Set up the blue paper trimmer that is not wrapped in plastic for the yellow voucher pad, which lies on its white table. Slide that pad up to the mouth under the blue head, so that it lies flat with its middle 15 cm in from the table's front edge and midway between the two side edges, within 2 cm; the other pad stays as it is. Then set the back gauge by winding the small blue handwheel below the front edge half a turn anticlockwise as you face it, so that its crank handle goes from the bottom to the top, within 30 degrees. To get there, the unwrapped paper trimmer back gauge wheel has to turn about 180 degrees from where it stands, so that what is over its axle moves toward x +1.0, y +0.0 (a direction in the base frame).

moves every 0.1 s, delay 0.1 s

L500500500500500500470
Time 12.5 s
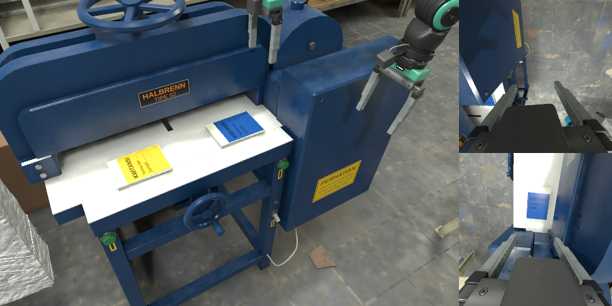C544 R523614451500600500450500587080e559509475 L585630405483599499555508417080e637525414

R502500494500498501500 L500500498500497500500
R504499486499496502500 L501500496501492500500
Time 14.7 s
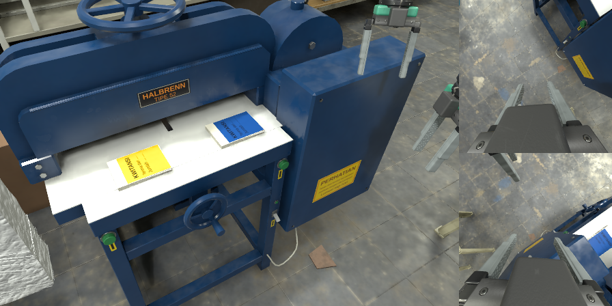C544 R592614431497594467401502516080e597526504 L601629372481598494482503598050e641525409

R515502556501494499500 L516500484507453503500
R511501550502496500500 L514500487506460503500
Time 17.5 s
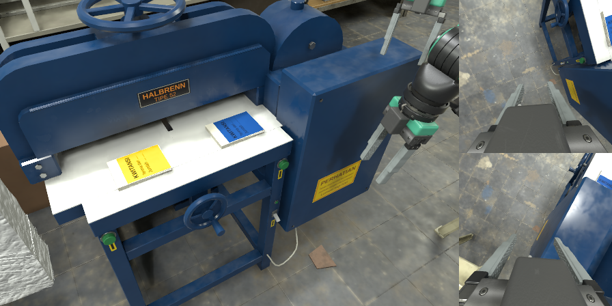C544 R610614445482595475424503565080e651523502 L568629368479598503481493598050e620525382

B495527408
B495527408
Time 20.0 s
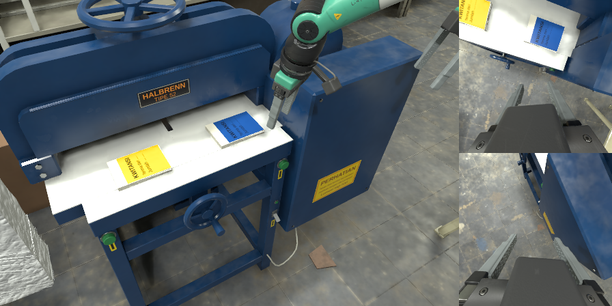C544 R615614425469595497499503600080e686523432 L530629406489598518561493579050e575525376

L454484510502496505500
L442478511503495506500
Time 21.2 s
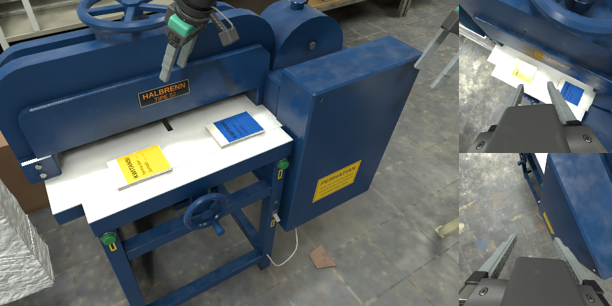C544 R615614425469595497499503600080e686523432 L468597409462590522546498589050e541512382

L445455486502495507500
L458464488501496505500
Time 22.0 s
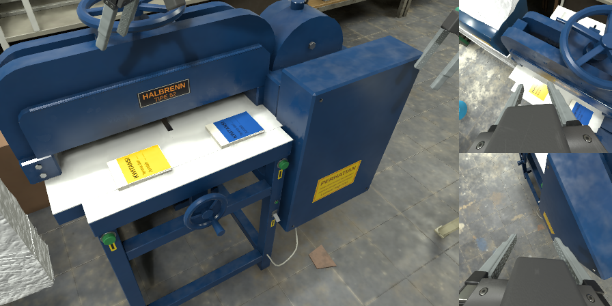C544 R615614425469595497499503600080e686523432 L448581404453586521541500591050e532504381

hold
R500501500 L500501500
R500504500e500504500 L500504500e501504500
R500508500e500508500 L500508500e501508500
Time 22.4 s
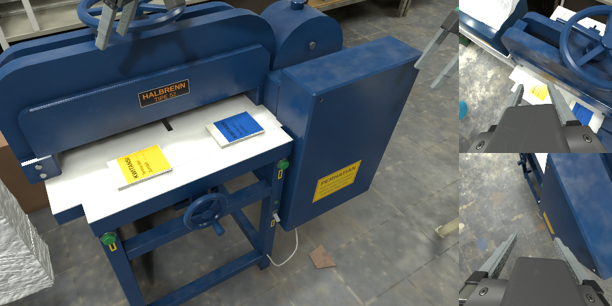C544 R615614425469595497499503600080e686523432 L448581404453586521541500591050e532504381

R500513500e500513500 L500513500e501514500
R500517500e500518500 L500518500e501519500
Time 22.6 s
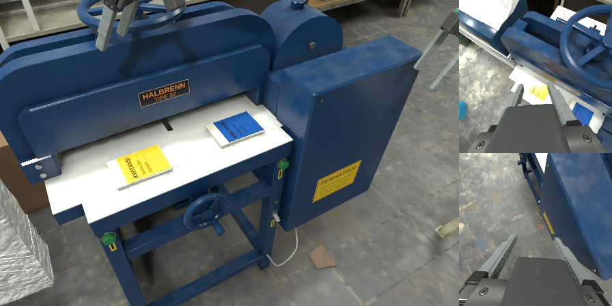C544 R615616425469595497499503600080e686525432 L448582404453586521541500591050e532506381

R500523500e500523500 L500523500e500524500
R500528500e500527500 L500528500e499526500
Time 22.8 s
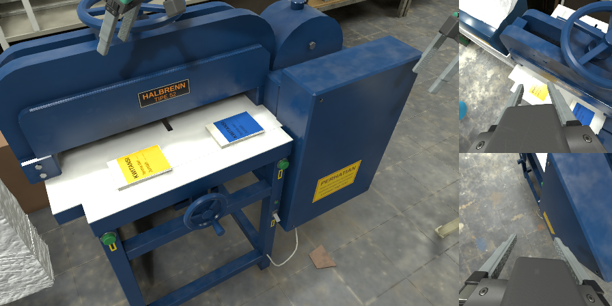C544 R615618425469595497499503600080e686528432 L448585404453586521541500591050e532509381

R500532500e498529500 L500533500e497526501
R500535500e497530500 L500536500e495524501
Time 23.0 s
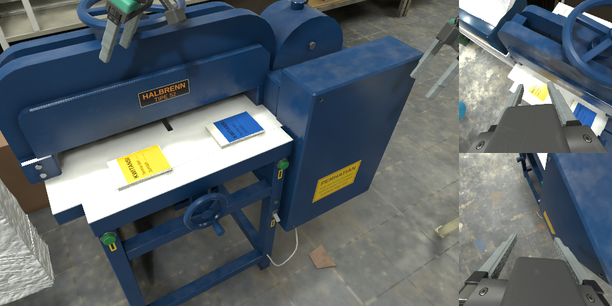C544 R615622425469595497499503600080e685530432 L448588404453586521541500591050e532511381

R500533500e498530500 L500534500e497526501
R501532500e499530500 L499532500e498527501
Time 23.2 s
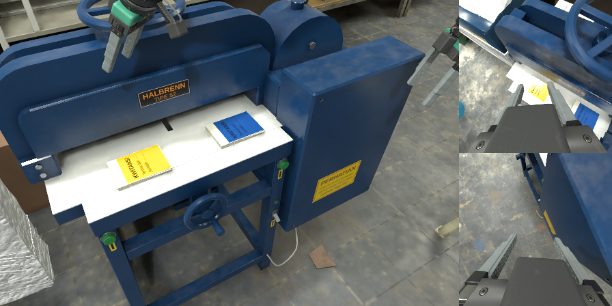C544 R615629425469595497499503600080e685537432 L448595404453586521541500591050e531517381

R500530500e500530500 L499529500e500530500
R500529500e500530500 L500529500e501531500
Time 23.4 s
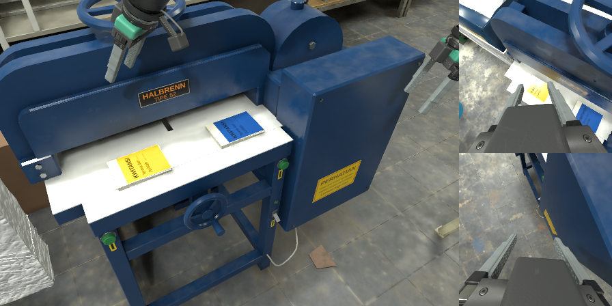C544 R615634425469595497499503600080e685542432 L448600404453586521541500591050e530522381

R500529500e500529500 L500529500e501530500
R500530500e499529500 L500530500e500529500
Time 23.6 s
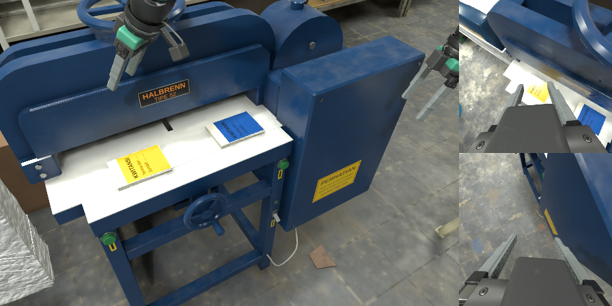C544 R615638425469595497499503600080e685547432 L448605404453586521541500591050e531527381

R500529500e500529500 L500529500e500530500
R500530500e500529500 L499529500e500529500
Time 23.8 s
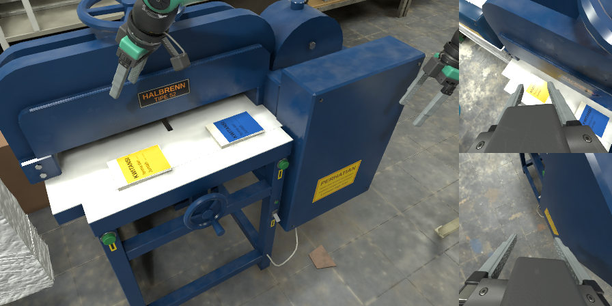C544 R615643425469595497499503600080e685551432 L448610404453586521541500591050e530531381

R500530500e500529500 L500530500e500529500
R500529500e500529500 L500530500e500529500
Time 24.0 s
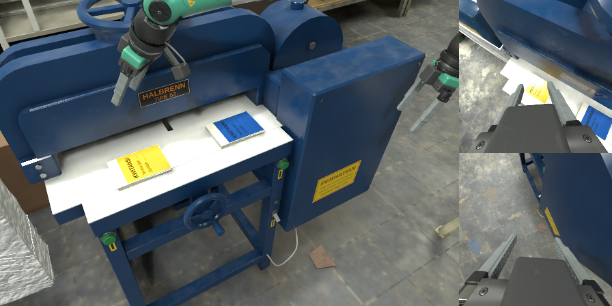C544 R615648425469595497499503600080e685556432 L448614404453586521541500591050e530536381

R500528500e500529500 L500529500e501530500
R500529500e500529500 L500529500e501530500
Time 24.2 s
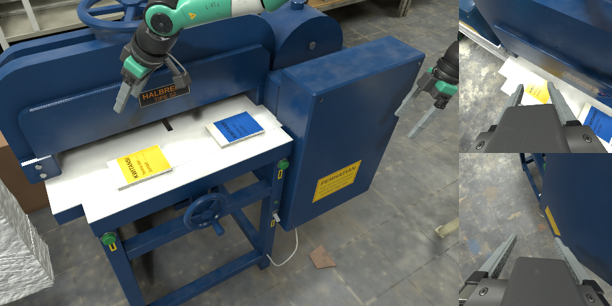C544 R615652425469595497499503600080e685561432 L448619404453586521541500591050e530540381

R500529500e500529500 L500529500e501530500
R500530500e500529500 L500530500e500529500
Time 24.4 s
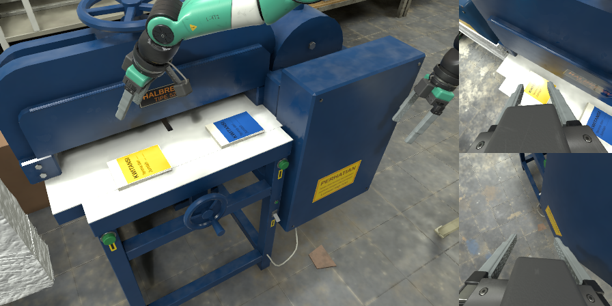C544 R615657425469595497499503600080e685565432 L448623404453586521541500591050e531545381

R500528500e500529500 L500529500e501530500
R500529500e500529500 L500529500e500529500
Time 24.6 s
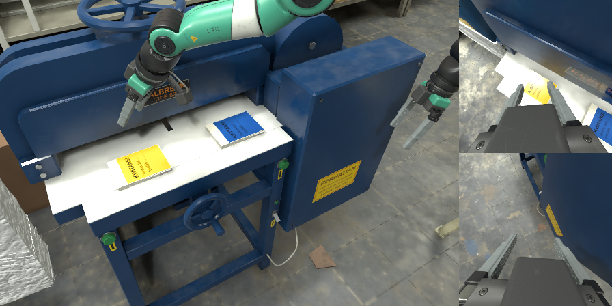C544 R615660425469595497499503600080e685567432 L448627404453586521541500591050e531547381

R500529500e500529500 L500529500e500529500
R500530500e499529500 L500530500e500529500
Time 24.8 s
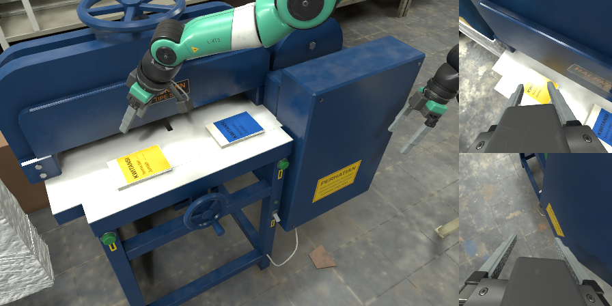C544 R615666425469595497499503600080e685574432 L448633404453586521541500591050e531554381

R500529500e500529500 L499529500e500529500
R500529500e500529500 L500529500e501530500
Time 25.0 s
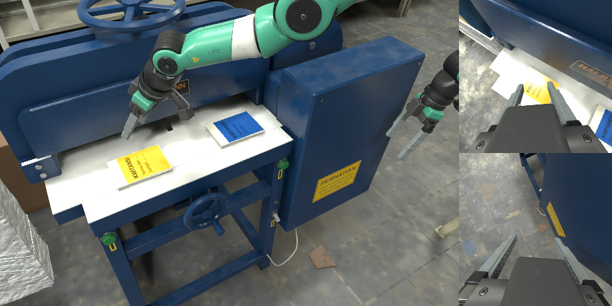C544 R615671425469595497499503600080e685579432 L448637404453586521541500591050e530559381

R500529500e500529500 L500529500e500529500
R500528500e500529500 L500528500e501530500
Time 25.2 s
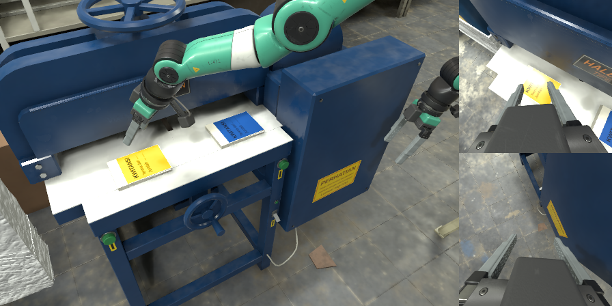C544 R615675425469595497499503600080e685584432 L447642404453586521541500591050e530563381

R500529500e500529500 L500529500e501529500
R500529500e500529500 L500529500e501530500
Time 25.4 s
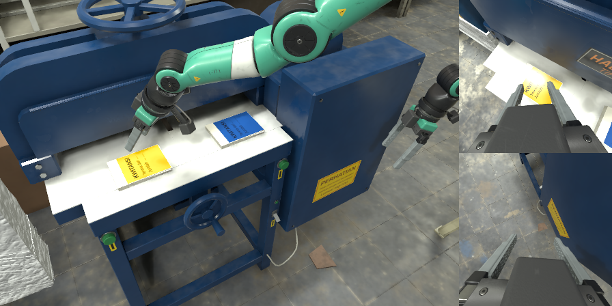C544 R615680425469595497499503600080e685588432 L448646404453586521541500591050e531568381

R500530500e500529500 L500530500e500529500
R500529500e500529500 L500529500e501530500
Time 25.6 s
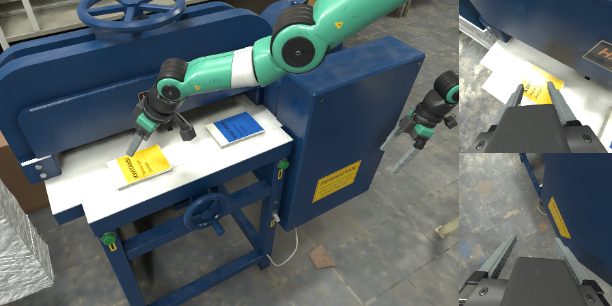C544 R615683425469595497499503600080e685590432 L448650404453586521541500591050e531570381

R500527500e501529500 L499527500e502531500
R500523500e503529500 L500523500e505535499
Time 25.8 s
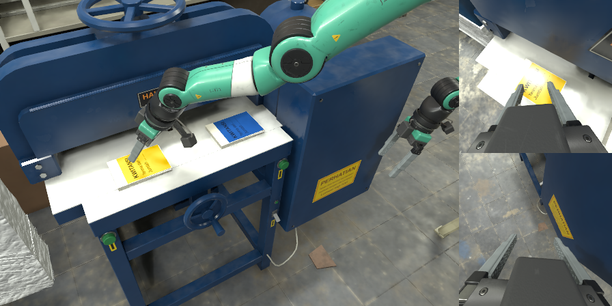C544 R615689425469595497499503600080e685597432 L448656404453586521541500591050e531577381

R500519500e503524500 L500519500e505530499
R500514500e502517500 L500514500e504522500
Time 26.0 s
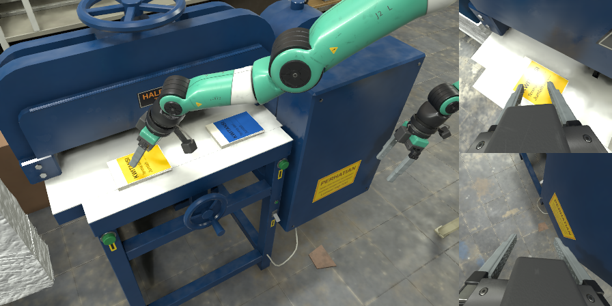C544 R615692425469595497499503600080e685600432 L447658404453586521541500591050e531580381

R500508500
hold
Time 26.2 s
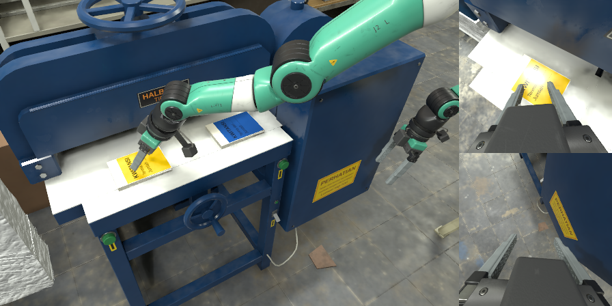C544 R615695425469595497499503600080e686604432 L448661404453586521541500591050e532585381

hold
hold
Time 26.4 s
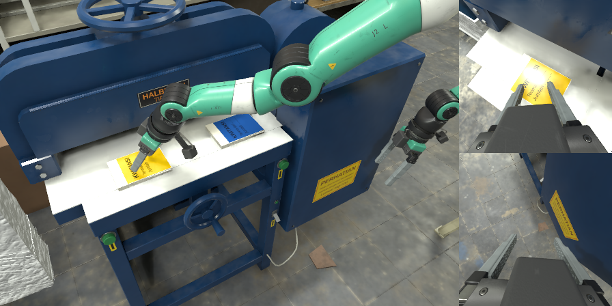C544 R615695425469595497499503600080e686604432 L447662404453586521541500591050e532585381

R500501500 L500502500
L500503500500500501500
L500506500
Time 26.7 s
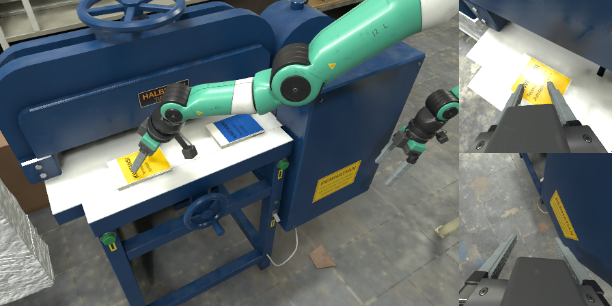C544 R615695425469595497499503600080e686604432 L447662404453586521541500591050e532585381

L501507500501500502500
L501508500501500502500
